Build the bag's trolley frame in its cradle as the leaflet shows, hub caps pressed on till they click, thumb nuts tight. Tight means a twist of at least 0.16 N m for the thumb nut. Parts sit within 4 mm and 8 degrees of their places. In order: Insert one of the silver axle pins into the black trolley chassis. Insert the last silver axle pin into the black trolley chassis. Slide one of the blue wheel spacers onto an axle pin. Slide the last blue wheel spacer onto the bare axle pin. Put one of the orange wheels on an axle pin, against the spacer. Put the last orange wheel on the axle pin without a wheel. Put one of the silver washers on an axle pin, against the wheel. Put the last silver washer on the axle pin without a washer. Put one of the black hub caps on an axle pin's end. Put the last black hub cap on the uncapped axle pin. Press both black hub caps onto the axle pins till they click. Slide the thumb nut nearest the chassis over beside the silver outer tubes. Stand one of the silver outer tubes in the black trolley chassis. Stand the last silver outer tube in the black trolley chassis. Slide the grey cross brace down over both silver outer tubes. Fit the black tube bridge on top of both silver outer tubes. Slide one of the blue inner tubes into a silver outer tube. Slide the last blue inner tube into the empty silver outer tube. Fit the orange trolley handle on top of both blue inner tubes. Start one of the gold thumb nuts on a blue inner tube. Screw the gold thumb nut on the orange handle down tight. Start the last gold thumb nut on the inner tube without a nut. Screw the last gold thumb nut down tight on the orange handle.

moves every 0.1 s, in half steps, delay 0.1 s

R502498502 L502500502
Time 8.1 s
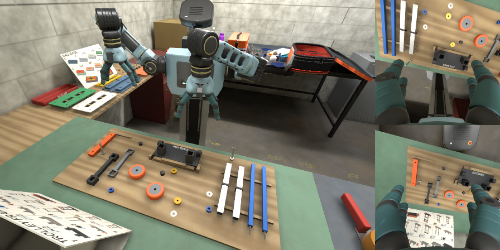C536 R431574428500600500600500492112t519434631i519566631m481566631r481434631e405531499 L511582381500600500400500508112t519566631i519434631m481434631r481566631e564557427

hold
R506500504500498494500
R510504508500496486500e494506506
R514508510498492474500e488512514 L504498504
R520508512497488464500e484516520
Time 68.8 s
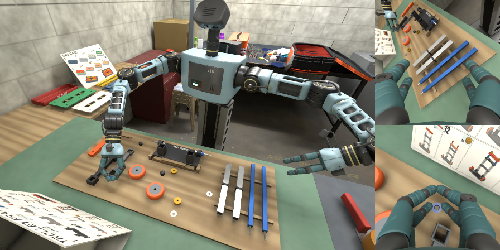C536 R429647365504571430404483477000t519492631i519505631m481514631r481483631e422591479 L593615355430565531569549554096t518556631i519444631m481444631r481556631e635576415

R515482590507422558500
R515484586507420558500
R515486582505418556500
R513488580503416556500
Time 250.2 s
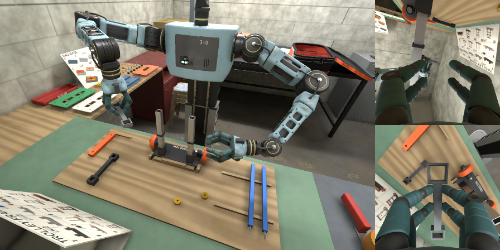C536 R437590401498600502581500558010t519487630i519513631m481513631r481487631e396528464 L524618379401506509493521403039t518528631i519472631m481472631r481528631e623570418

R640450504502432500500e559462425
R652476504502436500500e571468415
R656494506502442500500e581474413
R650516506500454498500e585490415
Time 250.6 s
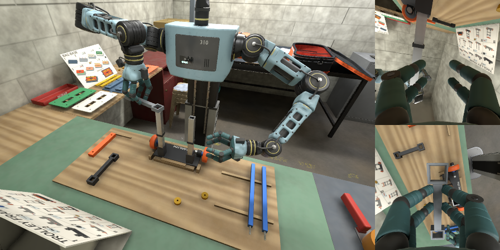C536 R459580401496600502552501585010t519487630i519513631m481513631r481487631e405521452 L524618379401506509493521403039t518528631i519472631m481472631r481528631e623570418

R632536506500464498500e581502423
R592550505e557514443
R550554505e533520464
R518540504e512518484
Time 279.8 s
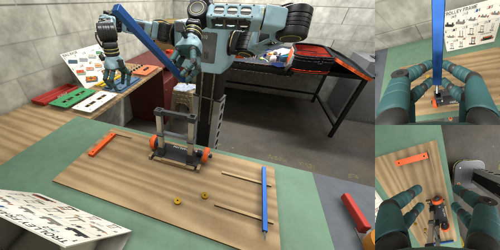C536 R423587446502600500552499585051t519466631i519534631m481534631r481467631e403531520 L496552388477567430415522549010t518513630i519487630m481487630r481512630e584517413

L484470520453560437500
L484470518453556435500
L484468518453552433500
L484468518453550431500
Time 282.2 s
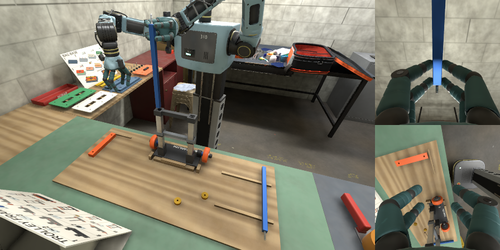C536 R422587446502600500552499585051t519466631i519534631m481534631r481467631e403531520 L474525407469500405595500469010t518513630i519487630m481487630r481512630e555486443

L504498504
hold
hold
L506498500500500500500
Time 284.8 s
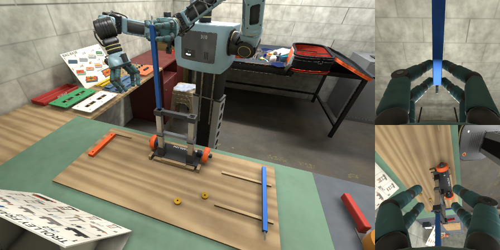C536 R440580428529594482555500584051t519466631i519534631m481534631r481467631e405532512 L474525407468500405595500468010t518513630i519487630m481487630r481512630e555486443

L502512504
L502512502
L504514502
L504514502
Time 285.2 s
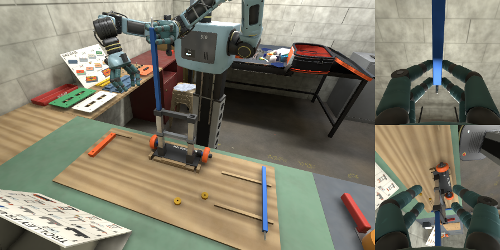C536 R440580428529594482555500584051t519466631i519534631m481534631r481467631e405532512 L474527408468499405595500468010t518513630i519487630m481487630r481512630e554486443

L504514502
L504514502
L504510502
hold
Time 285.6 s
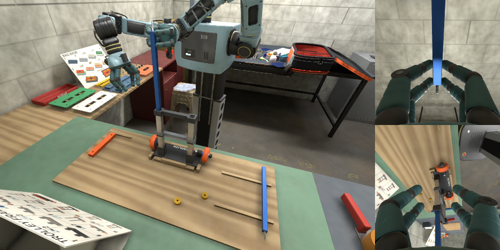C536 R440580428529594482555500584051t519466631i519534631m481534631r481467631e405531512 L474530408468499405595500468010t518513630i519487630m481487630r481512630e553487443

hold
hold
L504518500
L502538500
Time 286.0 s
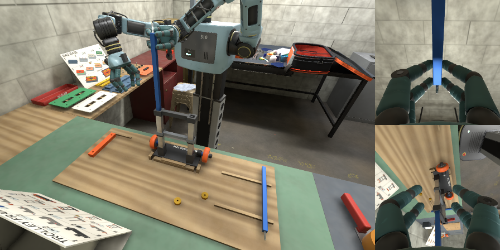C536 R440580428529594482555500584051t519466631i519534631m481534631r481467631e405531512 L474531408468499405595500468010t518513630i519487630m481487630r481512630e552487443

L502564500
L502580500
L502590502
L502592502
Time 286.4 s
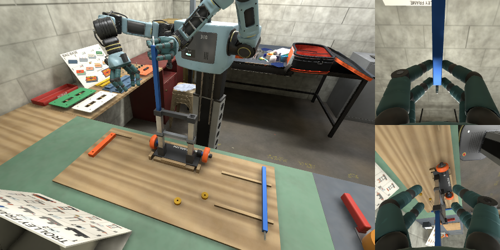C536 R440580428529594482555500584051t519466631i519534631m481534631r481467631e405531512 L474542407468499405595500468010t518513630i519487630m481487630r481512630e547490442

L504594502502500500500
L504594502
L504594502
L504594500
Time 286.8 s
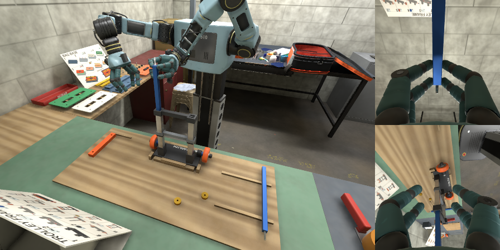C536 R440580428528594482555500584051t519466631i519534631m481534631r481467631e405531512 L474558407468500405595500468010t518513630i519487630m481487630r481512630e536497440

L502594500
L504594500
L502590502e454574483
L504586502e468582468
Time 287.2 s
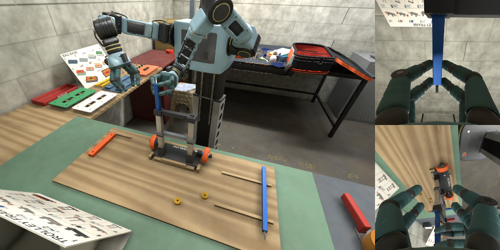C536 R440580428528594482555500584051t519466631i519534631m481534631r481467631e405531512 L473574407468500405595500468010t518513630i519487630m481487630r481512630e526507439

L504572502e478572470
L504554502e484554482
L504530502
hold
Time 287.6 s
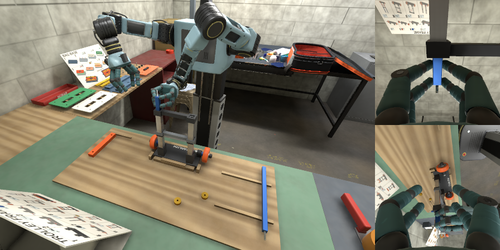C536 R440580428528594482555500584051t519466631i519534631m481534631r481467631e405531512 L473586407468500405595500468010t518513630i519487630m481487630r481512630e521519435

hold
hold
hold
Lt500487495i500523488m500524488r500477488
Lt500496499i500508497m500508497r500492497
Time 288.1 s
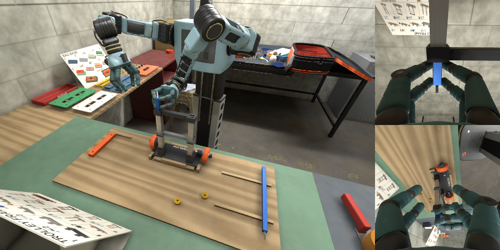C536 R440580428529594482555500584051t519466631i519534631m481534631r481467631e405531512 L473587407468500405595500468010t518513630i519487630m481487630r481512630e520521435

L504498500500498502500t500501500i500499500m500499500r500501500
Lt500503500i500497500m500497500r500503500
Lt500504500i500495500m500495500r500504500
L502500502500500500500t500507500i500492500m500493500r500508500
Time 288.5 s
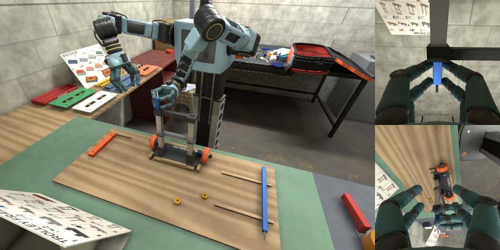C536 R440580428529594482555500584051t519466631i519534631m481534631r481467631e405531512 L474587407469500405595501469015t518516631i519484630m481484631r481515631e520521435

Li500494500
hold
Lr500502500
hold
hold
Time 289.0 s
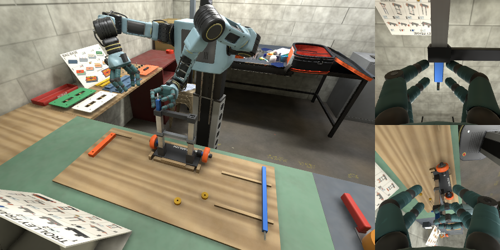C536 R440580428529594482555500584051t519466631i519534631m481534631r481467631e405531512 L473587407468500405595501468028t518522631i519478630m481478631r481523631e520521435

L510490518502500502500t500506500i500494500m500495500r500505500
L517476536504502508500
L519442544512506526500
L517410538523508544500
L512384526533510560500
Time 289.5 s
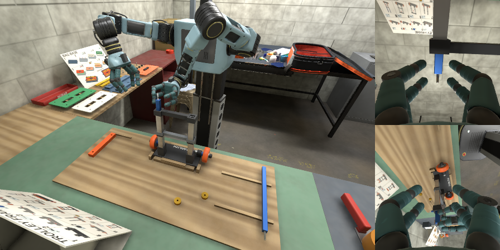C536 R440580428529594482555499584051t519466631i519534631m481534631r481467631e405531512 L475584412467501406594506467039t518528631i519473631m481473631r481527631e522518435

L510374516539510569500
R504498500 L506374508543508573500
L506378504547508575500
L506382500551506577500
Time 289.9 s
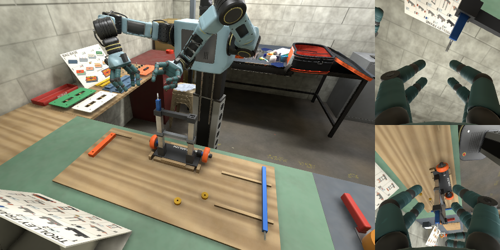C536 R440580428529594482555500584051t519466631i519534631m481534631r481467631e405531512 L476564415460509409583546468040t518528631i519472631m481473631r481527631e538505429

L510388498553506577500
L518392496555502577500
L526398494557502575500
L538406491559500573500
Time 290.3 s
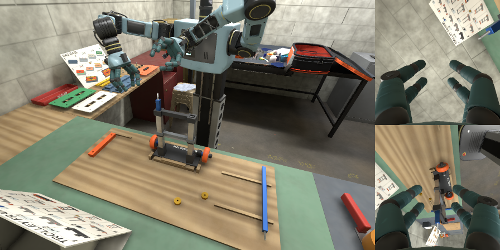C536 R440580428529594482555500584051t519466631i519534631m481534631r481467631e405531512 L477545415452518414552584488040t518528631i519472631m481473631r481527631e559502423

L548414489561498573500
L558424489563494571500
L566432487565492569500
L574444485567490567500
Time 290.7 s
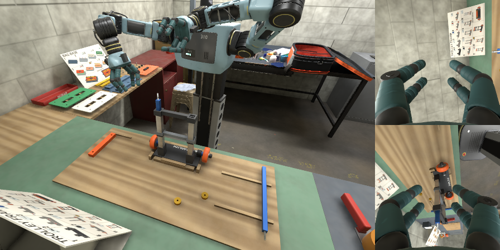C536 R440580428529594482555500584051t519466631i519534631m481534631r481467631e405531512 L484530414443526422512597522040t518528631i519472631m481473631r481527631e580507418

L578454483569490565500
L582466483571488563500
L584474483573486559500
L586482483575484557500
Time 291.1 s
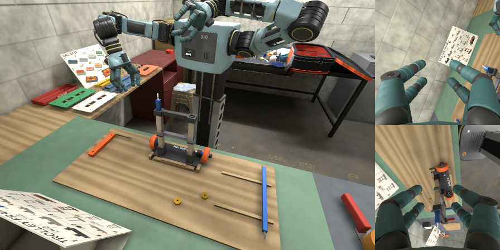C536 R440580428529594482555500584051t519466631i519534631m481534631r481467631e405531512 L496522411436533430475577559040t518528631i519472631m481473631r481527631e600517419

L586486483577482555500
L584492483579480553500
L584494483581478549500
L584500483581476547500
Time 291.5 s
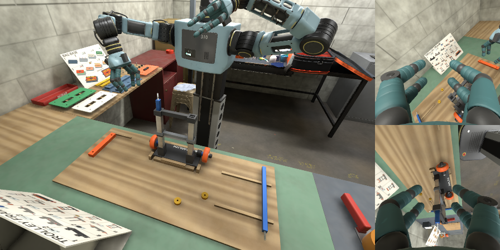C536 R440580428529594482555500584051t519466631i519534631m481534631r481467631e405531512 L511520408430540440450533580040t518528631i519472631m481473631r481527631e617529426

L584502485583476545500
L584506485583474543500
L584510485585474539500
L584518483585472535500
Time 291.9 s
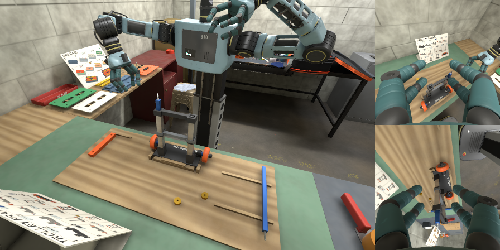C536 R440580428529594482555500584051t519466631i519534631m481534631r481467631e405531512 L525520405426546451437478574040t518528631i519472631m481473631r481527631e628539436

Re500500500 L582524485584470533500e527542546
L578534485584468529500
L574544487584468527500
L566556487586468525500
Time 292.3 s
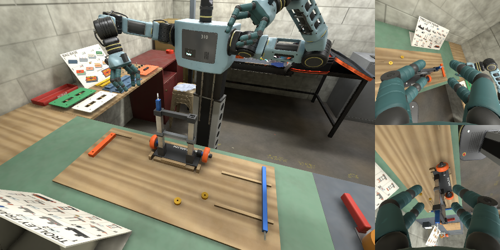C536 R440580428529594482555500584051t519466631i519534631m481534631r481467631e405531512 L539524402423552463436434540040t518528631i519472631m481473631r481527631e633547445

L560564489586466521500
L552572491586464517500
L544580493586464515500e509518536
L534588494586464511500e508516532
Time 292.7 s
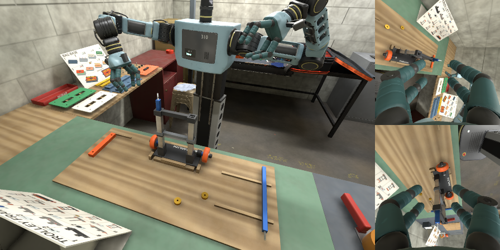C536 R440580428528594482555500584051t519466631i519534631m481534631r481467631e405531512 L550535400421557476444418489040t518528631i519472631m481473631r481527631e636552454

L524596496584462509500
L514602498584462505500
L508606500584462503500
L504610502582462499500
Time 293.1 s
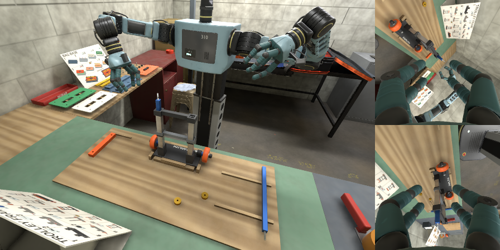C536 R440580428528594482555500584051t519466631i519534631m481534631r481467631e405531512 L554551399421560489457433439040t518528631i519472631m481473631r481527631e637554460

L502616502580462497500e502488504
L502620502576464495500e500492496
L502618502570466493500
L500604502556472491500
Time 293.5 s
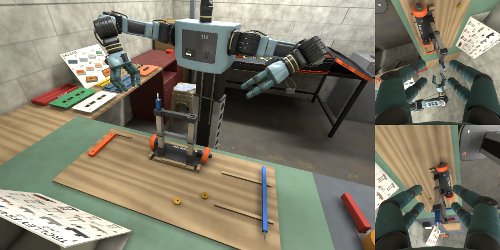C536 R440580428528594482555500584051t519466631i519534631m481534631r481467631e405531512 L555571399422563502474471408040t518528631i519472631m481473631r481527631e638552461

L500582504540480491500
L500550504522488496500
L500524504510494498500
hold
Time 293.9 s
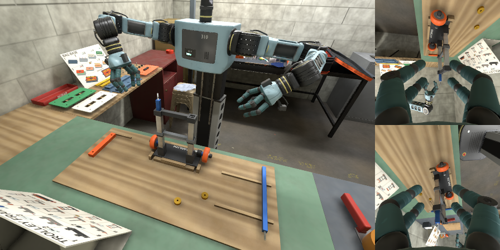C536 R440580427528594482555500584051t519466631i519534631m481534631r481467631e405531512 L555586399424564510487499401040t518528631i519472631m481473631r481527631e638550459

hold
hold
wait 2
L498496504
L496496504
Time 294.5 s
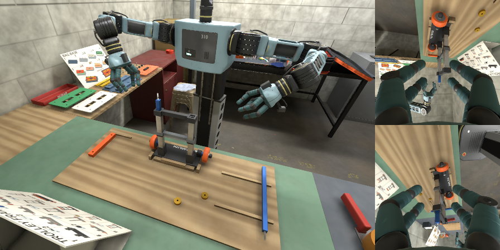C536 R440580428528594482555500584051t519466631i519534631m481534631r481467631e405531512 L555587399424564510488501401040t518528631i519472631m481473631r481527631e638550459

hold
hold
hold
hold
B506501500
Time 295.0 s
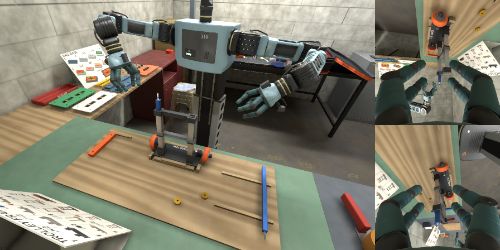C536 R440580428528594482555500584051t519466631i519534631m481534631r481467631e405531512 L555587399424564510488500401040t518528631i519472631m481473631r481527631e638550459

B517504500
B530508500
L496504492 B540511500
B546512500
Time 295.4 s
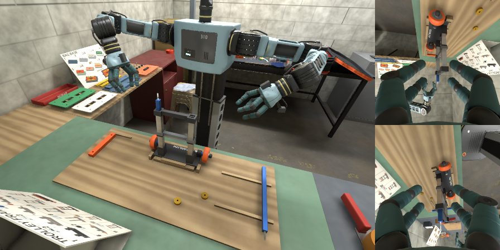C536 R439579423528594481555500584051t519466631i519534631m481534631r481467631e403531505 L553586395424564509488500401040t518528631i519472631m481473631r481527631e636550452

B545511501
B539510501
B528507500
B514504500
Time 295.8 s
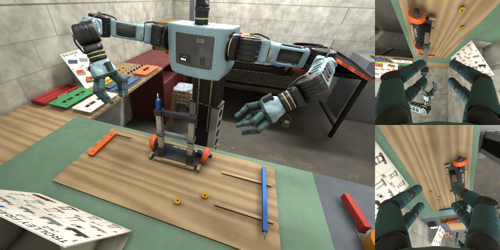C536 R433580401529594483555499584051t519466631i519534631m481534631r481467631e398531487 L548588373424564510488501401040t518528631i519472631m481473631r481527631e631550435

hold
hold
hold
hold
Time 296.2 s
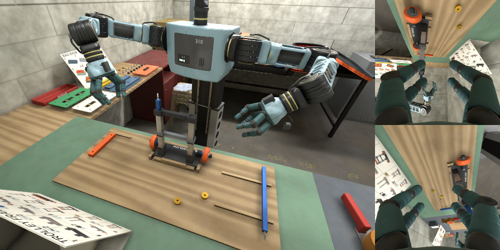C536 R433579400528594482555500584051t519466631i519534631m481534631r481467631e397531484 L548586372424564509488500401040t518528631i519472631m481473631r481527631e630550432

hold
hold
hold
hold
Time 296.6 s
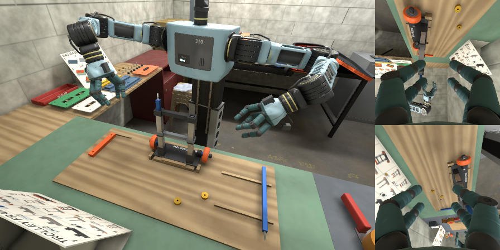C536 R433580399529594482555499584051t519466631i519534631m481534631r481467631e397531484 L547587371424564510488501401040t518528631i519472631m481473631r481527631e630550431

hold
hold
hold
L506512488504496496500t500496500i500509500m500505500r500495500
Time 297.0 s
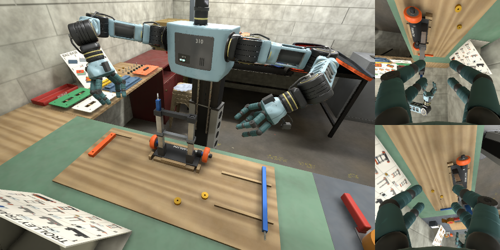C536 R433579400528594482555500584051t519466631i519534631m481534631r481467631e397531484 L547587372424564509488500401040t518528631i519472631m481473631r481527631e630550431

L514526474510490490500
L523546454518480480500t500496500i500504500r500495500
L531562438526472470500t500496500i500503500m500505500r500495500
L535572427531460462500t500496500
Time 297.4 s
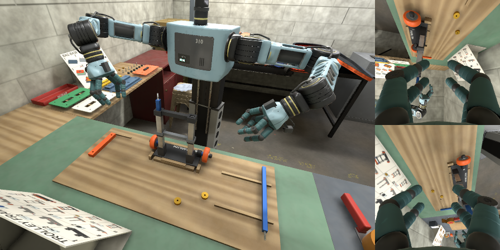C536 R433580400528594482555500584051t519466631i519534631m481534631r481467631e397531484 L549591367427567509493506400029t518524631i519479631m481477631r481523631e629549428

L537576423533452456500t500498500i500499500m500501500r500499500
L535576423533444452500t500495499i500508498m500508498r500492498
L535574425531440450500t500498500i500501500m500501500r500499500
L535572427527436448500t500494498i500510497m500511497r500489497
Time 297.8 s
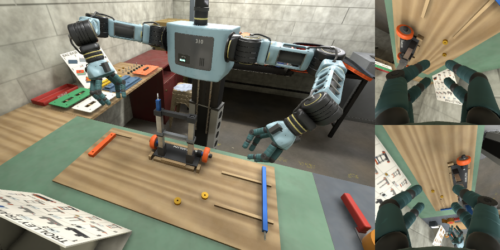C536 R433580399528594482555500584051t519466631i519534631m481534631r481467631e397531484 L556604354442581508521524405023t518520631i519481630m481481631r481519631e625546416

L533572428525434448500t500501501i500498501m500499501r500501501
L533572428519432450500m500497501r500503501
L533574426515432450500
L533582428509432452500
